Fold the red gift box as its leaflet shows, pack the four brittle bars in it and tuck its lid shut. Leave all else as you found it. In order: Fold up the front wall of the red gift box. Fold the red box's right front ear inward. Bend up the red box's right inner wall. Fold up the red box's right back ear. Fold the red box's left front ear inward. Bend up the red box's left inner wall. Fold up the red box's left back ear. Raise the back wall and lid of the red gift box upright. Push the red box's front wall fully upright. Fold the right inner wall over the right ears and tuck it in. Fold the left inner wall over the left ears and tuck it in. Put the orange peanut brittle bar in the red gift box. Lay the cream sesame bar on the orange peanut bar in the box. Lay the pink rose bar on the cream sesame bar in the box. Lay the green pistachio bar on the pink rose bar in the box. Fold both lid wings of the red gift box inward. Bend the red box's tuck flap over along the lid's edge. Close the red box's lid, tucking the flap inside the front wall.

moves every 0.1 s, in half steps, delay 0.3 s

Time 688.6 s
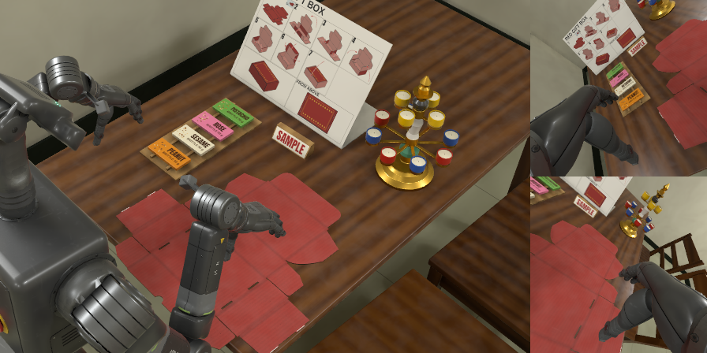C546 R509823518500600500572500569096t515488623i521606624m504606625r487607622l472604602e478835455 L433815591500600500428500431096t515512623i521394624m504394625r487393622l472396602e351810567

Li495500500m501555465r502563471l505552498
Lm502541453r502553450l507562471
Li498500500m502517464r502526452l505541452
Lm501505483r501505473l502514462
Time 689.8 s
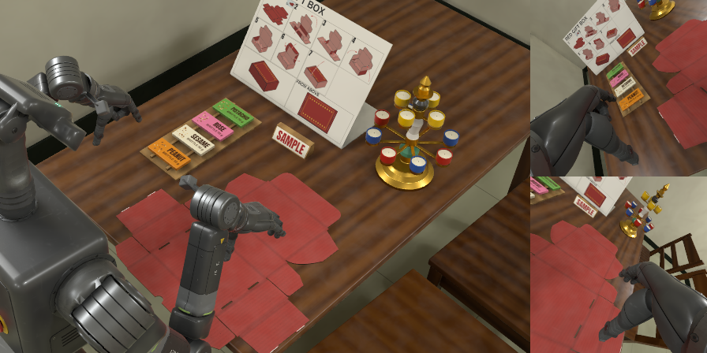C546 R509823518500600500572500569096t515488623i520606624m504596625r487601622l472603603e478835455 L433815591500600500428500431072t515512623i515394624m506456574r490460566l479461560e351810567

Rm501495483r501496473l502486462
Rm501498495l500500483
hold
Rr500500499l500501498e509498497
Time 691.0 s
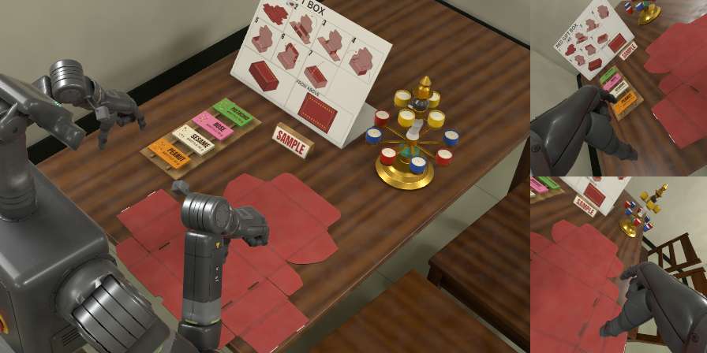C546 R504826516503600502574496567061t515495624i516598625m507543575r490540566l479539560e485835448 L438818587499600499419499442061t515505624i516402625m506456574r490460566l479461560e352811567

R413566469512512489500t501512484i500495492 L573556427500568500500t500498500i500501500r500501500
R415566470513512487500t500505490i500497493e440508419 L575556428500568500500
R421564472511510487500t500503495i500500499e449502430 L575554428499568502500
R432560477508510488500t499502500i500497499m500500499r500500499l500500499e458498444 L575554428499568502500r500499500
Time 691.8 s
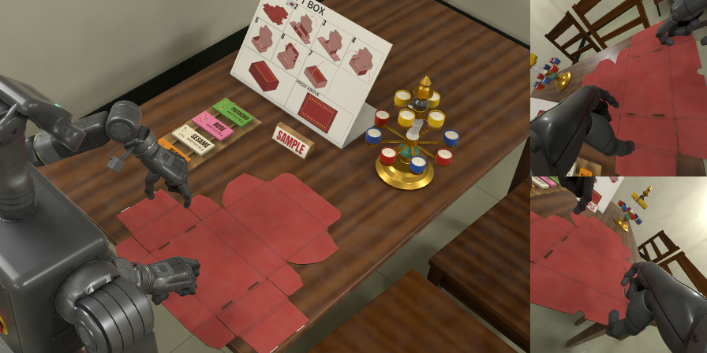C546 R472851506522596515580474554030t516515609i516578609m507543574r490540566l479539560e464842416 L466841559496600502405496530046t515495624i516411625m506456574r490460566l479461559e372819565

Rt500500498r500500501l500500501 L549546455499548502500
Rt500498498 L528550472500526500500
R500498500 L511552487
L501544496
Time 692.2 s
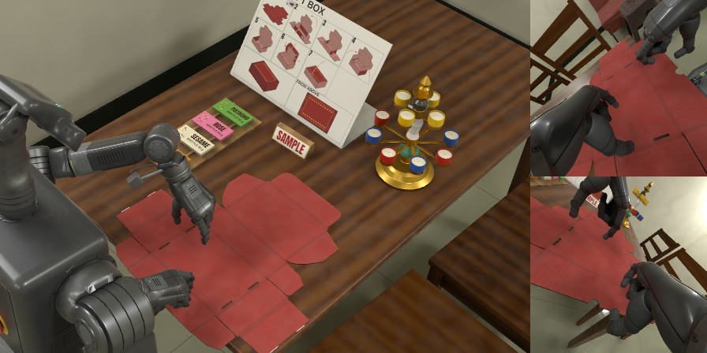C546 R471860506523596515581472552027t516517608i516576607m507543574r490540565l479539559e462841412 L478851546496600503426495567046t515495624i516411625m506456574r490460566l479461559e389821563

L500528500
L502514501
L499510502i499500500
hold
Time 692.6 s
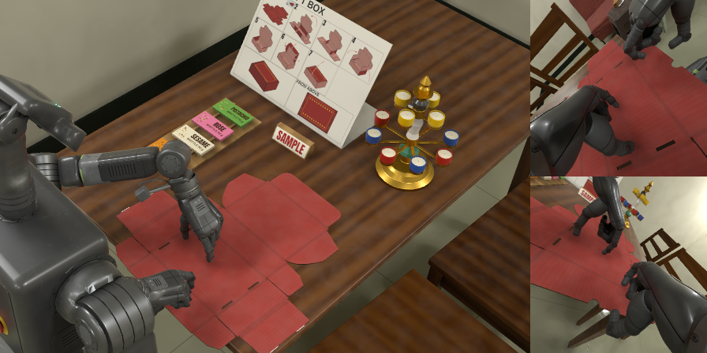C546 R470860506523596515580472552029t516516607i516577607m507543575r490540566l479539560e463841412 L481860544496600503432495573046t515495624i516411625m506456574r490460566l479461559e393823560

Li499499500
hold
Li499498500
hold
R504498501
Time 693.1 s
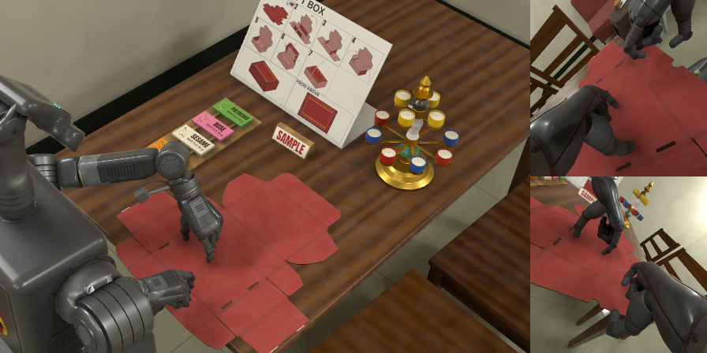C546 R470860506523596515580472553029t516516607i516577607m507543575r490540566l479539560e463841412 L481860543498600502432497573046t515495624i515413625m506456574r490460566l479461559e392823560

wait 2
Li499498501
hold
Li499497500
R501516503504500495500 L499514502
R497534503508500488500e514496490 L501520503
R500540506509500486500e519496494 L499522502
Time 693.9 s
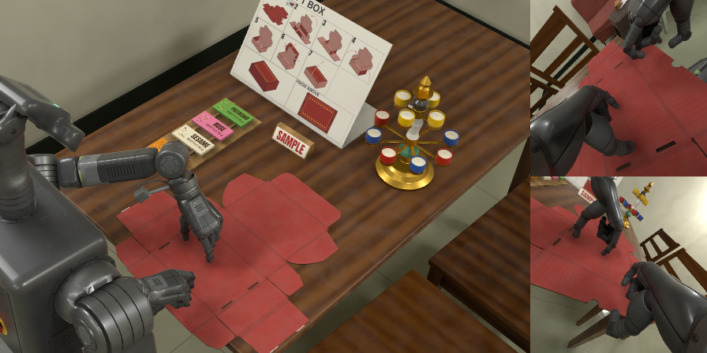C546 R470860506523596515580472552029t516516607i516577607m507543575r490540566l479539560e463841412 L481860543498600502432497573046t515495624i515413626m506456574r490460566l479461559e392823560

R509528511509500486500e519498500 Li499496500
R518516516 L499520504
R523506520503500497500 Li499495500
R520496517
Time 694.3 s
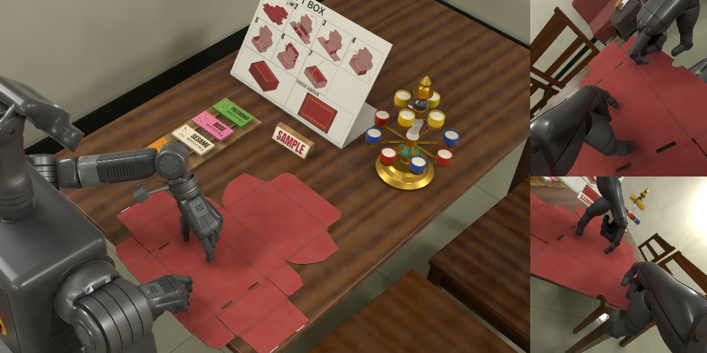C546 R470865507530593520578464551029t516516607i516577607m507543575r490540566l479539560e465841411 L481860543499600502432498573045t515495624i515413625m506456574r490460566l479461559e392823560

R512490508 Li499494500
R505480504
R505472504
R508462507499500502500
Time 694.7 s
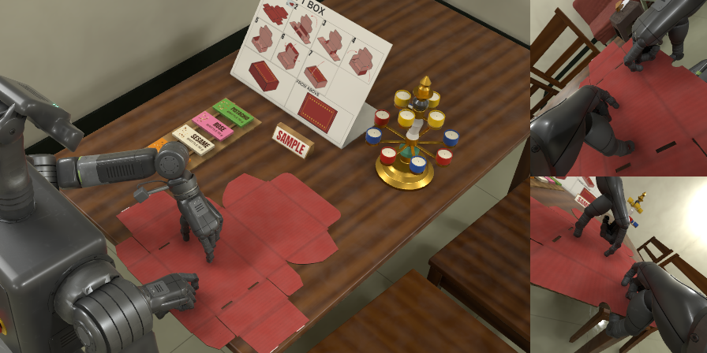C546 R474866510533592522577461550029t516516607i516577607m507543575r490540566l479539560e467841413 L481860543499600501432499573045t515495624i515413625m506456574r490460566l479461559e392823560

R514456509497500503500
R520454517496500505500 Li499494500
R526454523495500509500t501502499e524502542
R532460530494500511500e531502552
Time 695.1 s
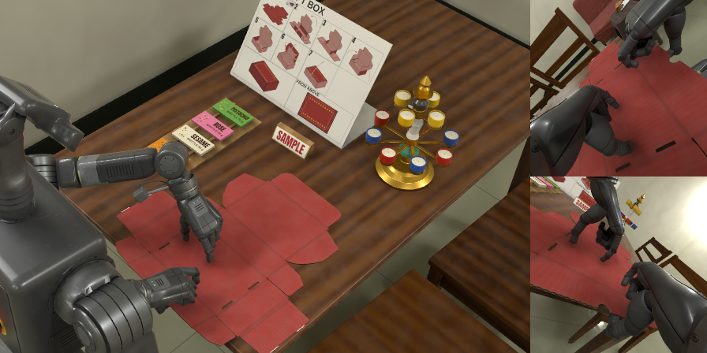C546 R474861510532592521577461550031t516515608i516577607m507543575r490540566l479539560e466841414 L481860543499600501432499573046t515495624i515412626m506456574r490460566l479461559e392823560

R541466537492500512500t502503498e527500558 Li499494499
R545478542492500512500e518500554
R548486545494500513500e519496551
R546500540t501502498e518496540 Li501496500
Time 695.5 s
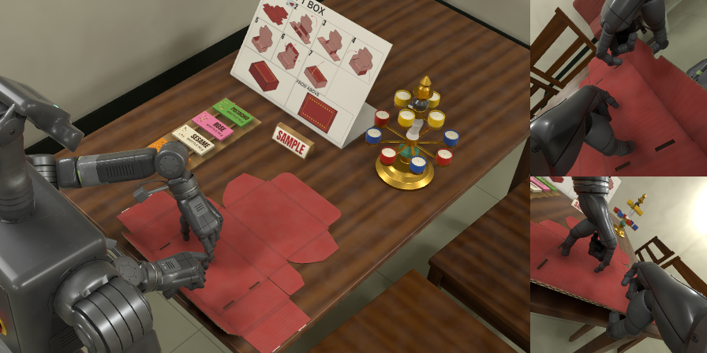C546 R479853515528594518579467552031t515515608i516577607m507543575r490540566l479539560e470841421 L481860544499600501432499573046t515495624i514412626m506456574r490460566l479461559e392823560

R542508537499502504500e517496531 Li501497500
R536518531 Li502498500
R531522527 Li502499501
R525522521 Li503499501
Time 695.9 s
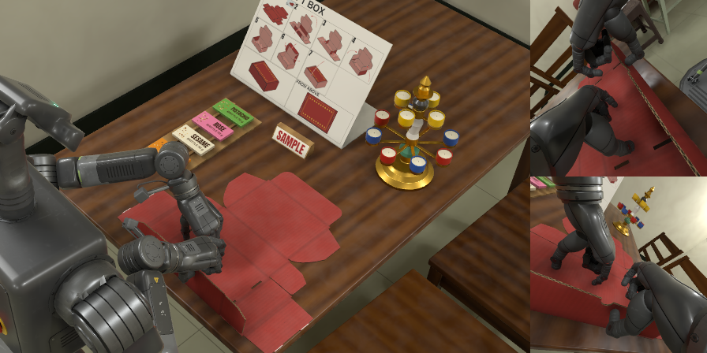C546 R487851522522596515581474553029t516517607i516577607m507543575r490540566l479539560e474841430 L481861544500600502431498573047t515495624i513409625m506456574r490460566l479461559e392823560

R520522515 Li503500501
R514516509t501499499
Rt501499500 Li503501501
R505502497 L498520499504502508500
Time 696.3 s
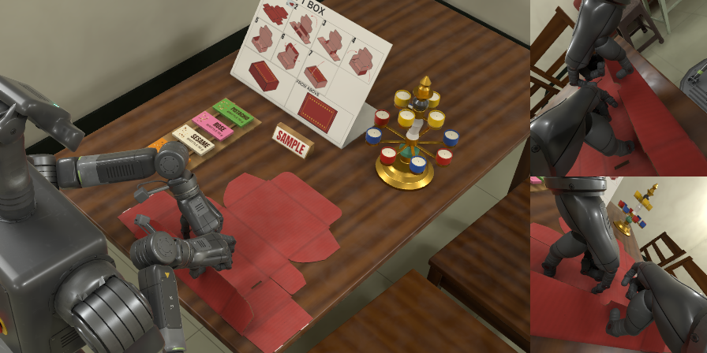C546 R492855527522597515581474553028t516517606i516577607m507543575r490540566l479539560e476840433 L481861544500600502431498572047t515495624i514409625m506456574r490460566l479461559e392823560

R493488489 Li504502501
R482474479497500501500 L496520499
R473464472497500503500
R475454475496500505500t500499499 Li503502500
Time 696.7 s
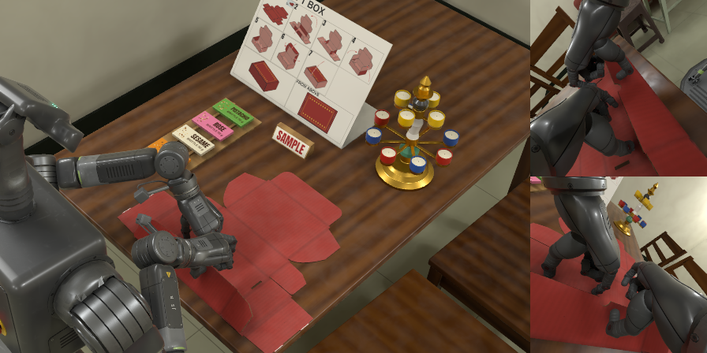C546 R491854526521597515581474553029t517516607i516577607m507543575r490540566l479539560e476841433 L482860544500600502431499573047t515495624i515410626m506456574r490460566l479461559e392823560

R482450479496500507500e497498520
R491462489
R497484495497500503500t499499500
Li502503501
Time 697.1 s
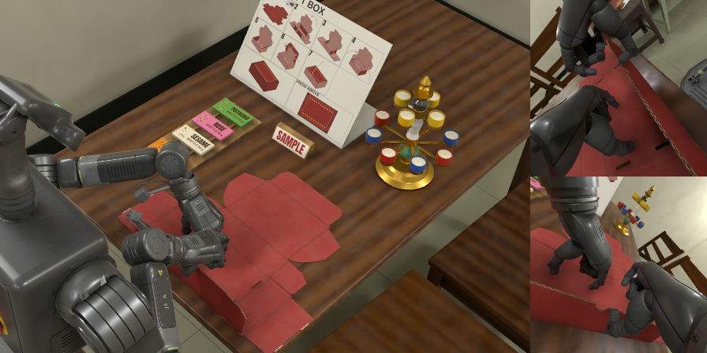C546 R487846522519597513581477553029t517516607i516577607m507543575r490540566l479539560e474841433 L482861544500600502431499573047t515495624i515410625m506456574r490460566l479461559e392823560

hold
hold
Li502504501
R504498501497490501500t499496505i499505506
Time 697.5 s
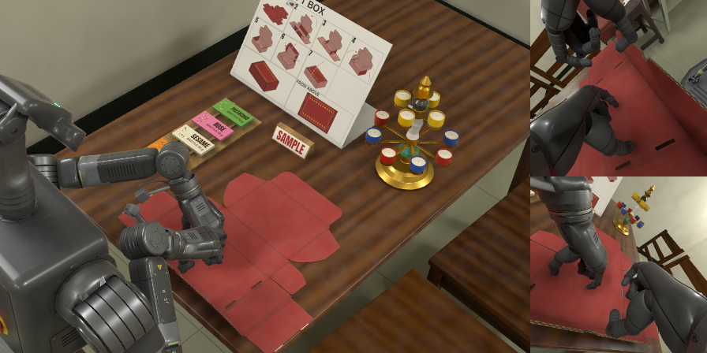C546 R486843521517598512582479553029t516516607i516577607m507543575r490540566l479539560e474841436 L482861544500600502431499573047t515495624i515410625m506456574r490460566l479461559e392823560

R514496503492464504500t499491512i499510514
R522494503485440506500t500491514i499509514
R529492501483428507500
R527492502483426507500i500501503e594464476 Li503505501
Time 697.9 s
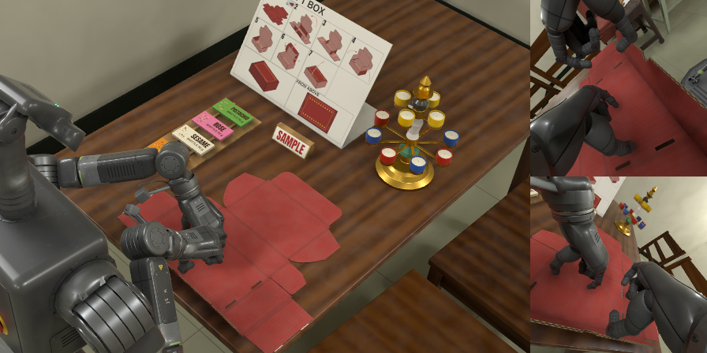C546 R486843521516598511579480557033t515514610i515581611m507543575r490540566l479539560e475841436 L482861544500600502431499573047t515495624i515410625m506456574r490460566l479461559e392823560

R528492503483424507500e595458481
R529492501483426507500e590454488
R528490499482426509500t499498501e580452493
R525490494484426510500e573450497
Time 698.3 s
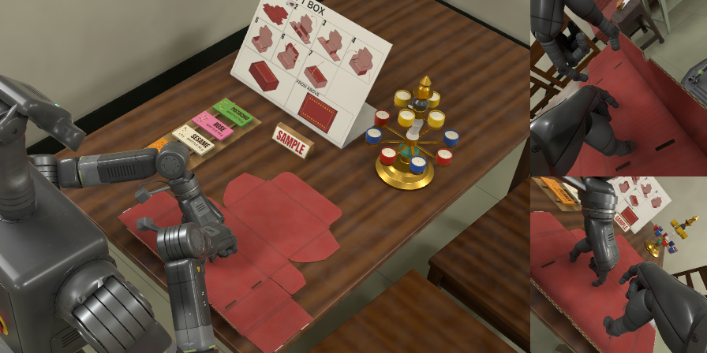C546 R491842522508600504538493592045t516506622i515589623m507543575r490540566l479539560e494834430 L482861544500600502431499573046t515495624i515411625m506456574r490460566l479461559e392823560

R523490489487426508500e561452499
R523490474499434510500e544466470
R525484445531456515500
R526482414556476523500
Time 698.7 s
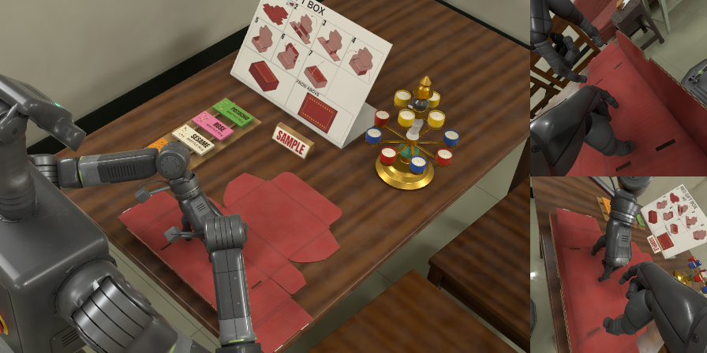C546 R496840521503600497495503600046t515505623i515589623m507543575r490540566l479539560e506827430 L482861544500600502431499573046t515495624i515411625m506456574r490460566l479461559e392823560

R525480392568488525500 Li502505501
R521482391566492524500e428470310
R511496398561498520500e404478344
R498518411551504517500
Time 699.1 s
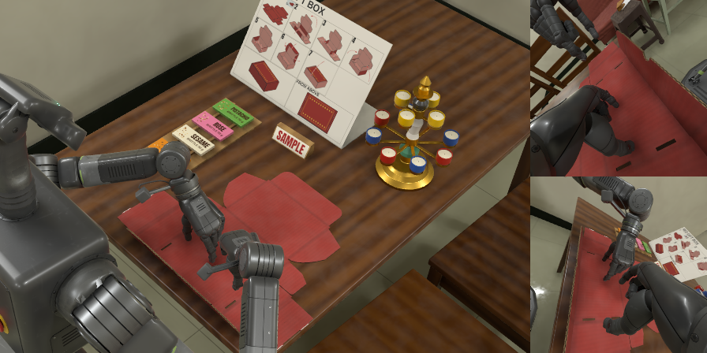C546 R501837507489596525468473591047t515504623i515589623m507543575r490540566l479539560e507820401 L482861544500600502431499573046t515495624i515412625m506456574r490460566l479461559e392823560

R477552436536512512500
R463580465523516508500
R460594506511512506500
R476582534
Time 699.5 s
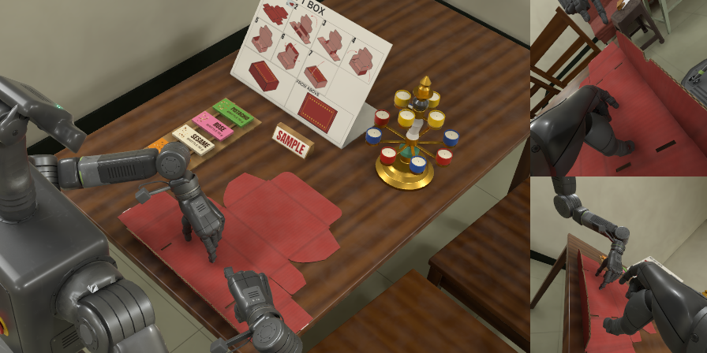C546 R502837492480581555472442577047t515504623i515589623m507543575r490540566l479539560e493818380 L482860543500600502431499573046t515495624i515412625m506456574r490460566l479461559e392823560

R508544540 Li503504501
R534504532498498499500
R543484529498490499500
R537482535500480500500 Li503504501
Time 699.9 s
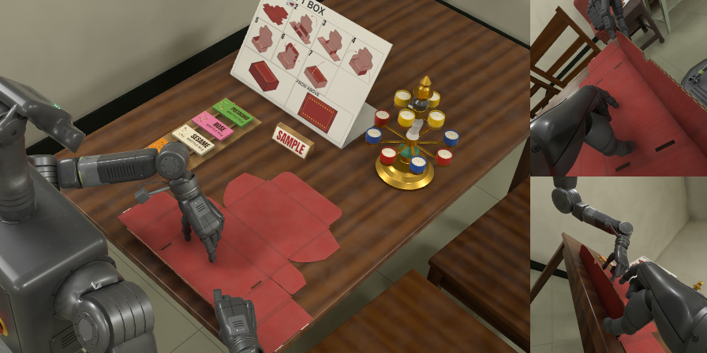C546 R496853493482576562479435573047t515504623i515589623m507543575r490540566l479539560e474825380 L482860544500600502431499572046t515495624i515412625m506456574r490460566l479461559e392823560

R527482545500476500500t498500500
R518482554500474500500 L491520501i503503501
R505484561500472500500
R491488565500470500500t498501499
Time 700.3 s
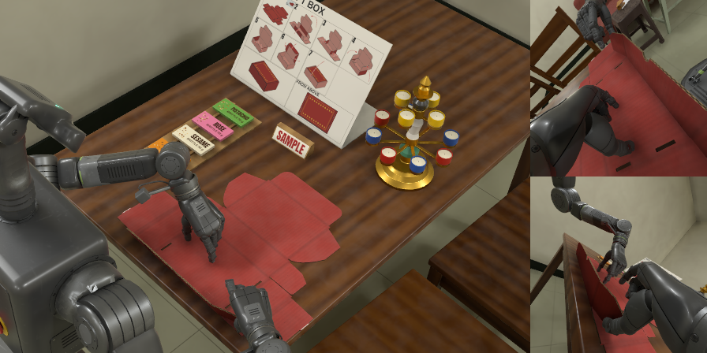C546 R503850500475576560471435571047t516504623i515589623m507543575r490540566l479539560e486828390 L482860544500600502431498573046t515495624i515412626m506456574r490460566l479461559e392823560

R473496563500468500500
R460502558500468500500t497502499 Li503503500
R448508544500470500500
R441510531500470500500
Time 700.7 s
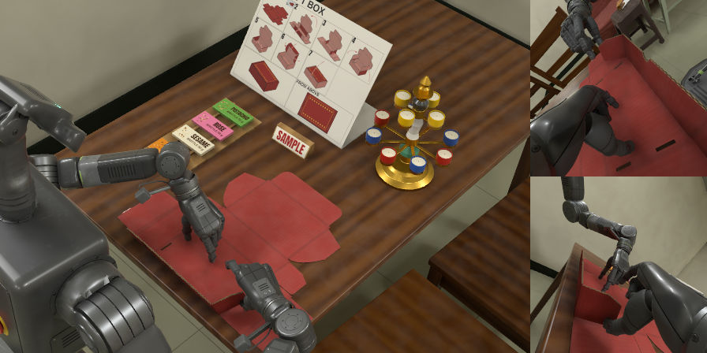C546 R501848512464576553458435564047t514504622i515589623m507543575r490540566l479539560e496830406 L482860544500600502431498573046t515495624i515412626m506456574r490460566l479461559e392823560

R440514516500472500500
R444516504500476500500
R451514494500480500500t501500500
R463510492500484500500 Li502504501
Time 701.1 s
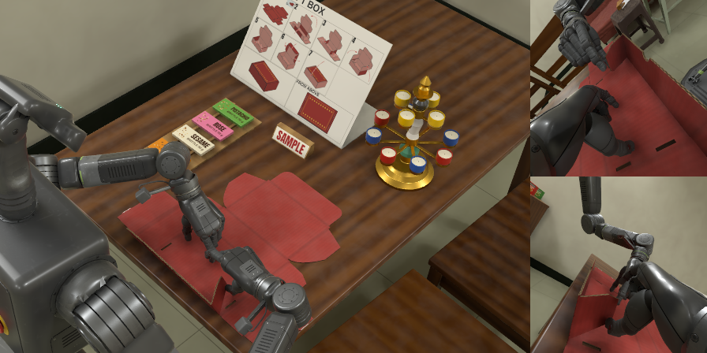C546 R492850518455576546447435555046t511505622i515589623m507543575r490540566l479539560e498831415 L482861544500600502431498573046t515495624i515411625m506456574r490460566l479461559e392823560

R479506493
R496502499t500500501
R523492506500510500500t499501500
R549484510500520500500
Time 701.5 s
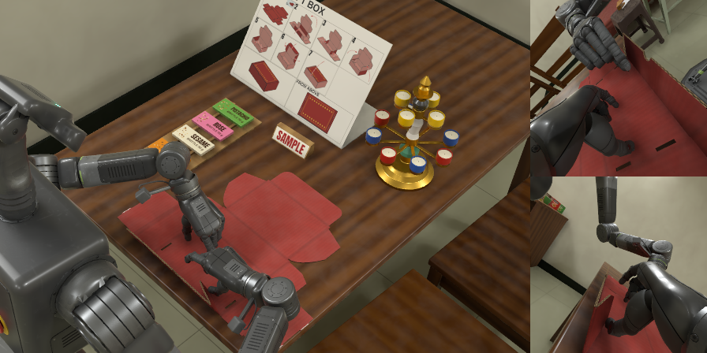C546 R483852517449576540440436547046t512505622i515589623m507543575r490540566l479539560e497832418 L482861544500600502431498573046t515495624i515411625m506456574r490460566l479461559e392823560

R565480502500528500500
R569480495498526499500t500501500
R585480499491512491500t504499501
R592480509484498484500t504498501 Li502504501
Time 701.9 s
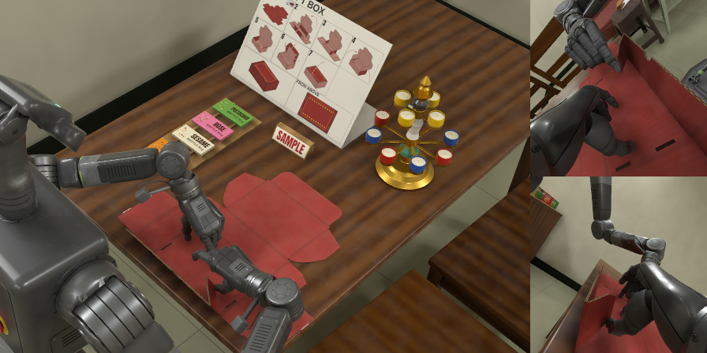C546 R488851518453577544444436552045t511506622i515589623m507543575r490540566l479539560e497832418 L482861544500600502431499573046t515495624i515411625m506456574r490460566l479461559e392823560

R568486512487494487500
hold
R502500501498498499500
Li502504501
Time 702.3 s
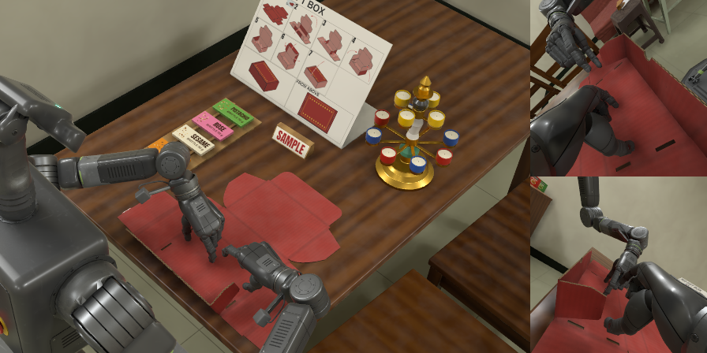C546 R506847519461583541443444560046t514505623i515589623m507543575r490540566l479539560e506826420 L482860544500600502431498573046t515495624i515412625m506456574r490460566l479461559e392823560

hold
hold
hold
hold
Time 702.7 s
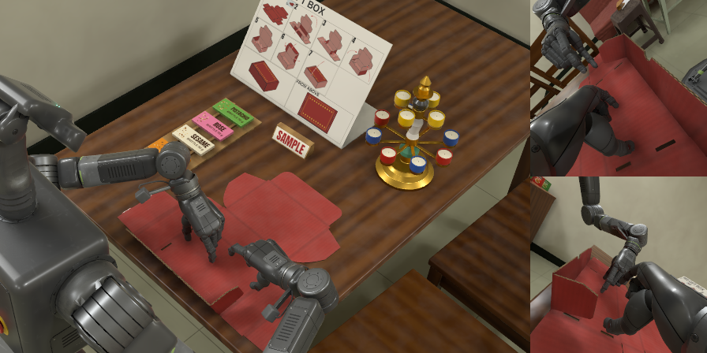C546 R506847519461583540442444560046t514505623i515589623m507543575r490540566l479539560e506826420 L482860544500600502431499573046t515495624i515412625m506456574r490460566l479461559e392823560

R497500501
hold
R497500501
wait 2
R504502495t501500500i501500499
R527510471492500493500t501503495i500494491e516484478
R553520442486500485500t501509487i501489484e526472460
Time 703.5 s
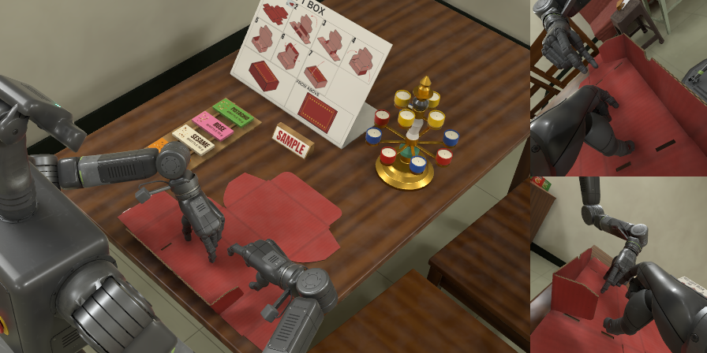C546 R506847519461583540442444560046t514505623i515589623m507543575r490540566l479539560e506826420 L482860544500600502431499573046t515495624i515412626m506456574r490460566l479461559e392823560

R568524423481500481500t501512490i500493496m500500499e531466451 Li503504501
R568526421481500481500t500512497i501492499m500500497r500500498l500500498
R564528428480500483500t500501496i501499496m499500500r500500501l500499500
R557530437480500483500t499500498i500500499r500500501
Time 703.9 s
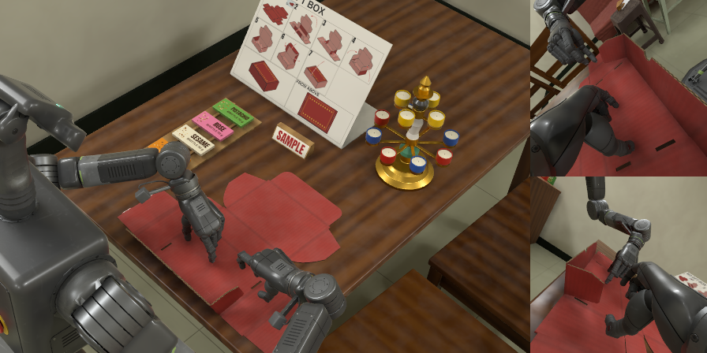C546 R513850511466588535439452563035t516511615i516579612m507543575r490540566l479539560e509823417 L482860544500600502431499573046t515495624i515412626m506456574r490460566l479461559e392823560

R548534444484500484500t500508496i500494499m500500499r500500498l501500499
R541536453485500487500t500499496i500501497m501500500r500501500l501500500
R527526471t500503500i500496497m500500499r500500499l500501499
Rt500494498i499506498m500500501r500500501l500500501
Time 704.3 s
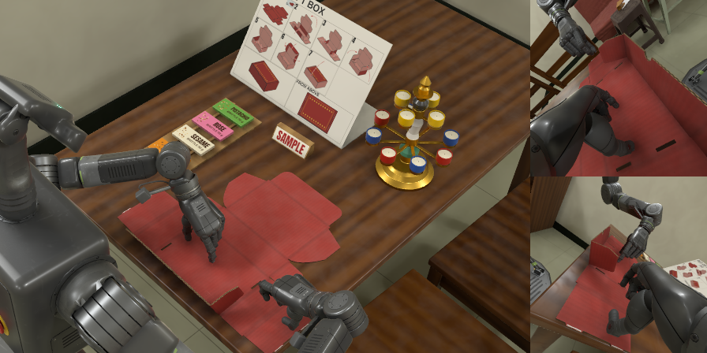C546 R525856497477595523434468568028t515517611i516577612m506543574r490540566l478539560e513818409 L482860544500600502431499573046t515495624i515412626m506456574r490460566l479461559e392823560

R500500500t501497498i500503498 Li502503500
Rr500500501
Rt500499499i500501499
R497506503
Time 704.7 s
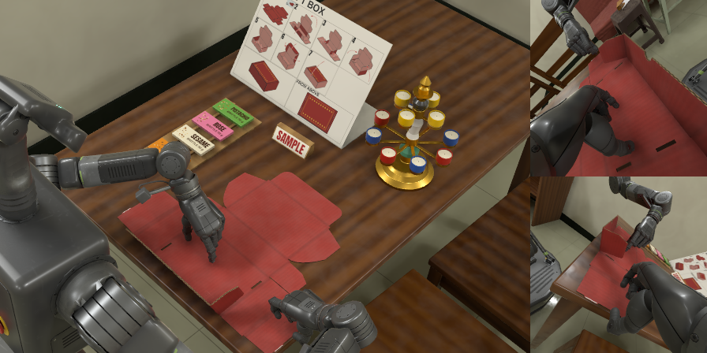C546 R530861491481596518433474570027t515518609i516576609m506543573r490540565l479539559e514816406 L482860544500600502431499573046t515495624i515412626m506456574r490460566l479461559e392823560

R494520506 Li502503501
R491524509
R491516509
R493504508501500498500
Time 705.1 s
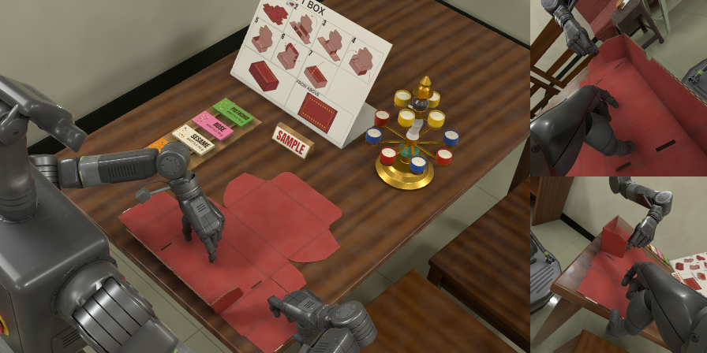C546 R530861491481596519433474569029t516516607i516578608m506543574r490540566l479539559e514816406 L482861544500600502431498573046t515495624i515412625m506456574r490460566l479461559e392823560

R493500508
R491500508
hold
R494496506
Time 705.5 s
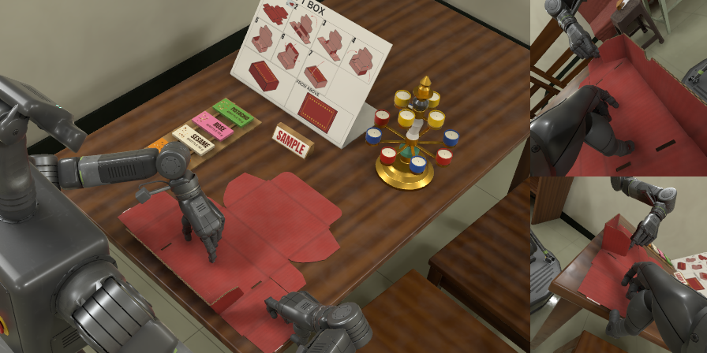C546 R529864493482597519433474569030t516515607i516578608m506543574r490540566l479539559e513817407 L482860544500600502431498573046t515495624i515412625m506456574r490460566l479461559e392823560

R494494506
R494490504t500502499 Li503502501
R494488504t500503499
R494484506
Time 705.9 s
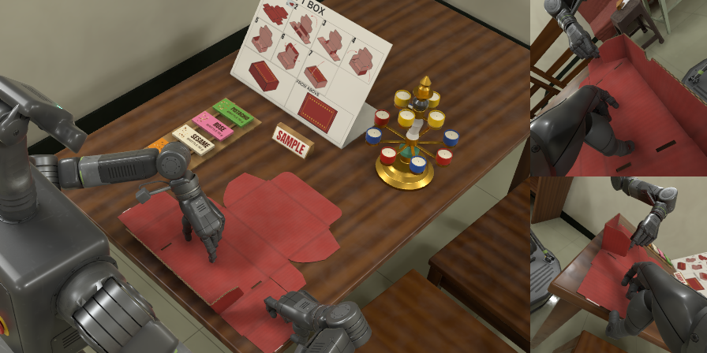C546 R528864493482597518433474570031t516514608i516578608m506543574r490540566l479539559e513818407 L482860543500600502431498573046t515495624i515412625m506456574r490460566l479461559e392823560

R493480508t500504499 Li502501501
R491476509t500504498
R488474511
R485470514t500505498
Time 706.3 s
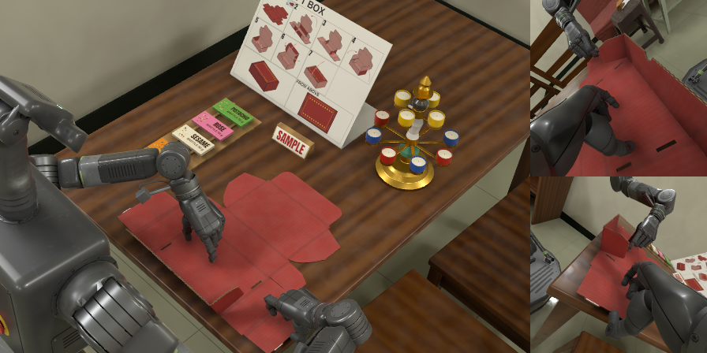C546 R528862493482597518433474569031t516514608i516578608m506543574r490540566l479539559e513817407 L482860544500600502431498573046t515495624i515412626m506456574r490460566l479461559e392823560

R484466518 Li502500500
R477466524t499504498 Li502499500
R472466528
R465470535
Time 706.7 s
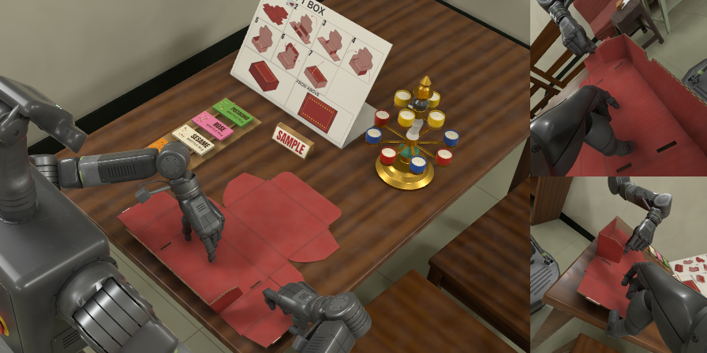C546 R527856494482597518433474570030t517516607i516578608m506543574r490540566l479539559e514816407 L482860544500600502431498573045t515495624i515413626m506456574r490460566l479461559e392823560

R461478540
R458488543 Li502499500
R458500543t499499500
R477506524t499498501
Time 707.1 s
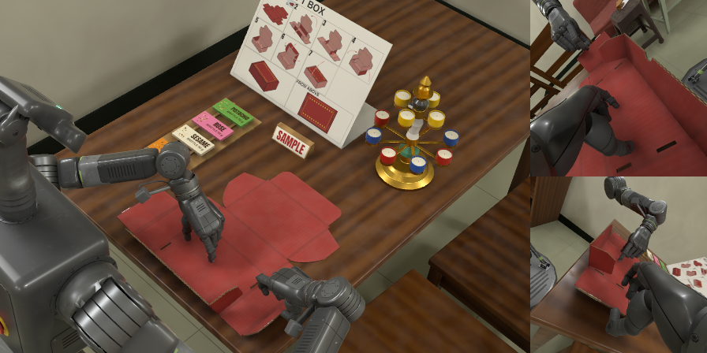C546 R523850498482597519433474570027t516519606i516578608m506543574r490540566l479539559e515815408 L482860544500600502431498573045t515495624i515413625m506456574r490460566l479461559e392823560

R512508489t499496501
R540506461 Li501500501
R553504448499500502500t499494501
R556502483
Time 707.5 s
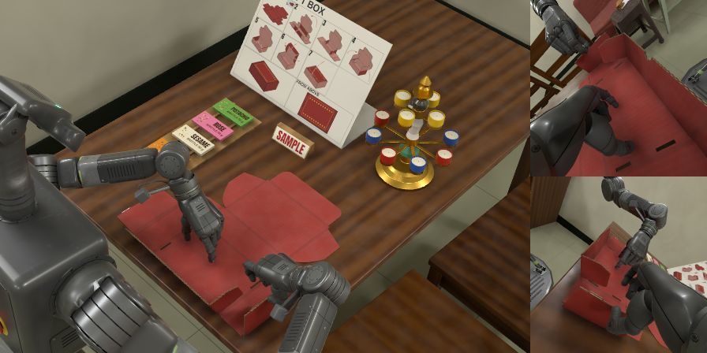C546 R517848504482597519433474569025t516521605i516578608m506543574r490540566l479539559e515817412 L482861544500600502431498573046t515495624i515411625m506456574r490460566l479461559e392823560

R565500547t500499500
R560510600t501500500
R549524619 Li502498501
R529542602
